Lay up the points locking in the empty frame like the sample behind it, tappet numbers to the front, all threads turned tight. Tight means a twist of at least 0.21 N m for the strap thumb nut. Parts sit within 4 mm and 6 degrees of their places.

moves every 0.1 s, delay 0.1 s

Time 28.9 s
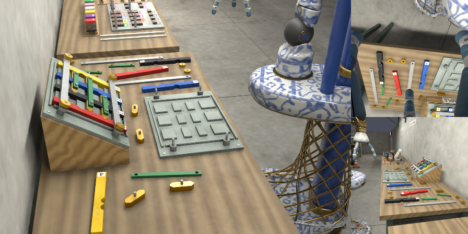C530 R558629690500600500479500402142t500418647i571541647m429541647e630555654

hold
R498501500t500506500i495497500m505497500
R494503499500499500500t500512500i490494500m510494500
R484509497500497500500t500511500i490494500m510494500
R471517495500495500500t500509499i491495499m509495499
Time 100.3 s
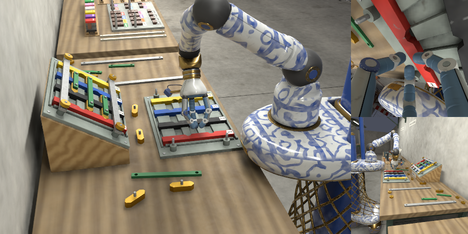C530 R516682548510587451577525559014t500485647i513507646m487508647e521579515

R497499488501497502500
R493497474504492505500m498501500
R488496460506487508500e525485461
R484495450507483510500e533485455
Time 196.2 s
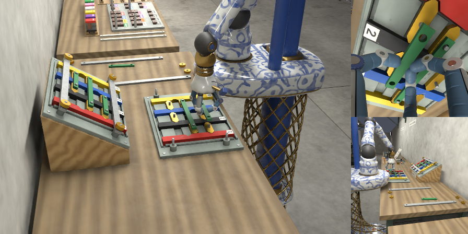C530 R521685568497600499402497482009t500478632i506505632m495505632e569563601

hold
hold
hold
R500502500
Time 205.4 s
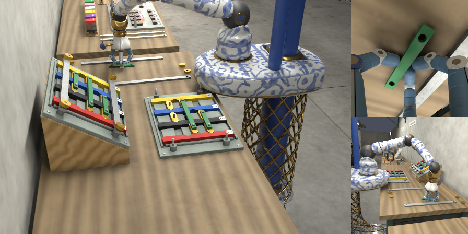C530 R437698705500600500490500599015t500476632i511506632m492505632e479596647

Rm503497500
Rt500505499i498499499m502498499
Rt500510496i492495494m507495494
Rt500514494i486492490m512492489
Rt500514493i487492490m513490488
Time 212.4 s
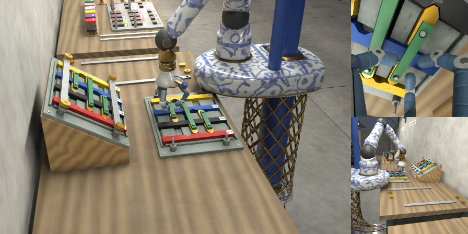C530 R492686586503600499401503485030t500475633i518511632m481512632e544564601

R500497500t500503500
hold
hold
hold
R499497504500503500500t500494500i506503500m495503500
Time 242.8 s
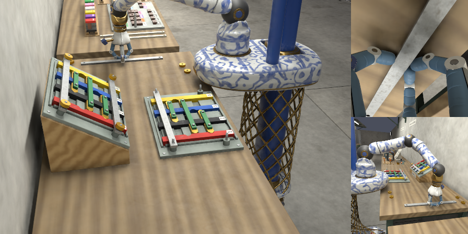C530 R435698721500600500481499598017t500469632i509505632m494504632e478597664

Rt500505500i493496495m506496495
Rt500512496i486492488m513492487
Rt500517493i481489482m518489481
Rt500515494i483490484
Rt500515494m517489483
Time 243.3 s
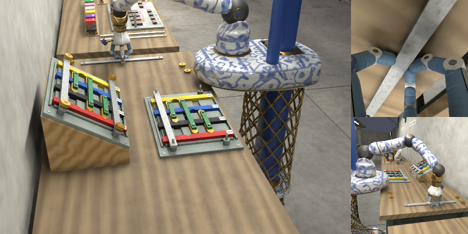C530 R435699721500600500481500598013t500470631i507504630m495504631e478597664

R500504501500500500500
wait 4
R500498501
R500493501
R500482501
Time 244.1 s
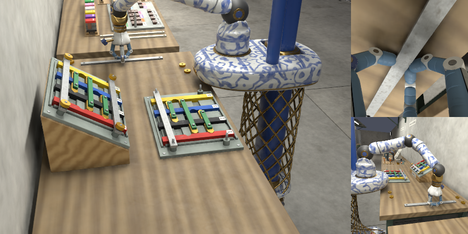C530 R435699721500600500481500598013t500471631i506504631m495504631e478597664

R500471500i483489483m517488482
R500474499
R500481500
R500489500
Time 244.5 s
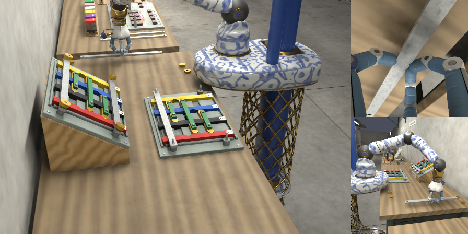C530 R435689721500600500481500598013t500471632i506505631m495505631e481591663

R500495500
hold
hold
hold
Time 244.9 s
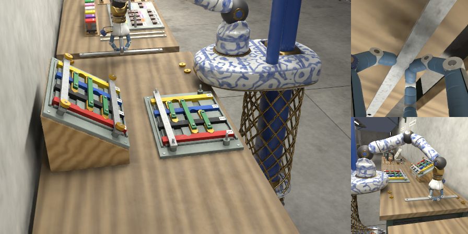C530 R435688721500600500481500598013t500471632i506505631m495505631e481590663

hold
R502495497500498500500
R506490492500496500500
R513481482500491500500
R520474470499485500500e520472475
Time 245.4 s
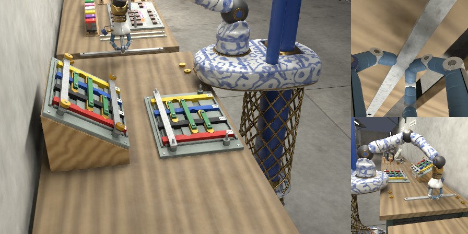C530 R438684717500600501474499597013t500471632i506505631m495505632e484586659

R526472460499480501500
R530476455500478501500
R532484454500477500500
R532492453500476499500
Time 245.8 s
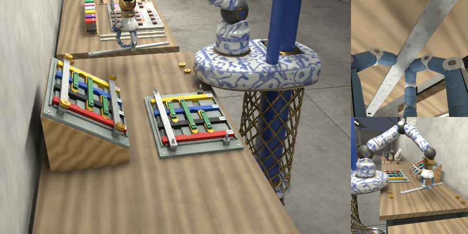C530 R450675699498600500446499584013t500471632i506505631m495505632e498570647

R531496453500476500500e535476480
R532497453500476500500
R532498453500476500500
R532498453499477500500
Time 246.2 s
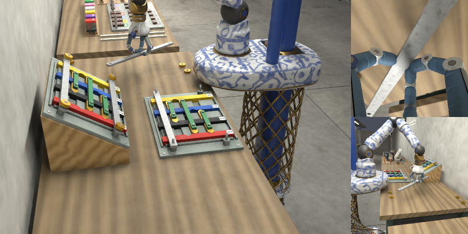C530 R463675679497600500419497559013t500471632i506505631m495504632e514560640

R532498453500477500500
R532498453500476500500e535486493
R532498453500476499500e534488494
R531498454500477500500
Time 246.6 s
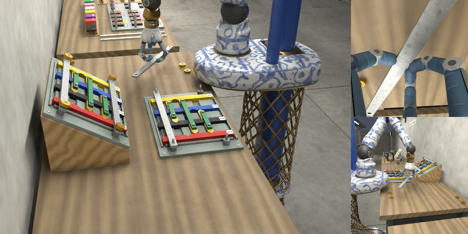C530 R476675658497600500404497527013t500471632i506505631m495504631e530553637

R531498454500477500500
R532498454500477500500
R532498454500480500500
R531498455500483500500
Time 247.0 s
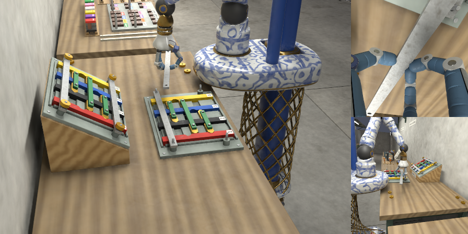C530 R488675640496600500400496497013t500471632i506505631m496504631e541549638

R531498455500489499500e526502491
R531498454500495499500e526504489
R532498454500498499500e525504489
R532498454e525505489
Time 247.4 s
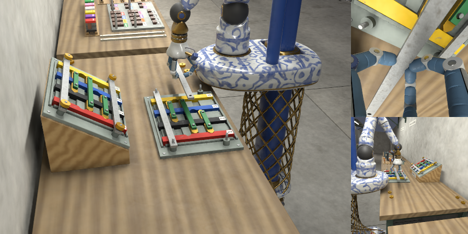C530 R503675617496600500402496483012t500471632i506505631m496504631e555549634

R531499454
R531499454
R531500454
R530502455
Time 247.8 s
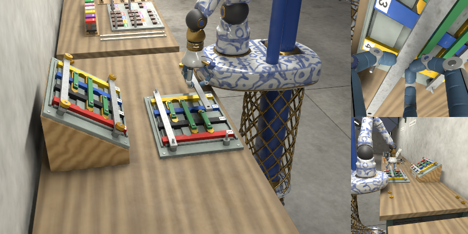C530 R516675597496600500402496483012t500471632i506505631m496504631e566553628

R527506459
R523508466e516516482
R514507478e510513486
R507504488e503507492
